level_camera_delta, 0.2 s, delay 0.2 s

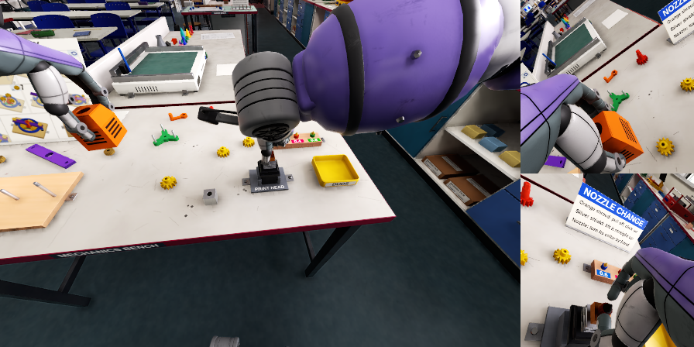R 24 282 311, 2 100 8, 28 -8 96, 12, tips 18 27 107, 17 65 108, 6 44 65, -10 42 58. L -281 172 266, -1 100 -1, 12 -1 -99, 45, tips 16 -18 124, 23 -78 125, 7 -78 125, -10 -44 55. Camera 379, 0 75 66, 100 0 0

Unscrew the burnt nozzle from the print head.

R500500497500601499498t499502499i500501500m500499509r500498507 L500500500501500499485t501481496i500510499m499509498r500500500
